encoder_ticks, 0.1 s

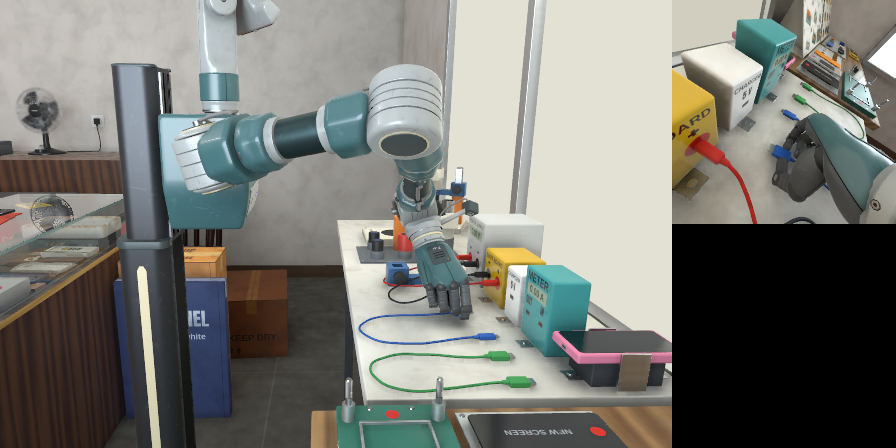R joints 107 32 -128 115 -109 92 -8, 494 -170 2, 21 2 -98, 10 -100 0, 5, tips 18 32 106, 18 60 108, 6 44 67, -10 40 60, -21 40 54. Torso joints 586. Base. Camera 233 -970 358, 5 97 -22, 100 -5 1
3263,2407,588,3353,811,3090,1958,5,18,32,106,18,60,108,6,44,67,-10,40,60,-21,40,54,586,0,0,2048

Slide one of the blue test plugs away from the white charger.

3258,2397,593,3378,811,3099,1982,0,19,42,102,20,49,102,6,44,64,-10,41,57,-21,41,52,586,0,0,2048
